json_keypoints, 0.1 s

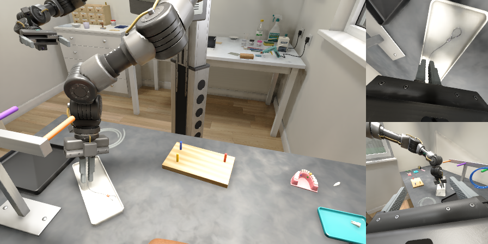R 538 -35 323, -14 99 -7, 98 15 14, 110. L 620 381 40, 30 28 -91, -95 13 -28, 8. Camera 693 881 527, -55 -63 -55, -76 65 3
{"right": {"points": [555.0, -153.9, 330.9, 474.5, -45.1, 313.2, 601.7, -25.7, 331.9]}, "left": {"points": [583.7, 347.3, 149.4, 606.6, 382.4, 36.1, 633.4, 378.8, 43.9]}}

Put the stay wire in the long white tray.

{"right": {"points": [554.6, -154.0, 331.2, 474.2, -45.2, 313.4, 601.3, -25.8, 332.2]}, "left": {"points": [582.5, 346.4, 160.7, 604.8, 381.6, 47.2, 632.5, 378.0, 55.2]}}
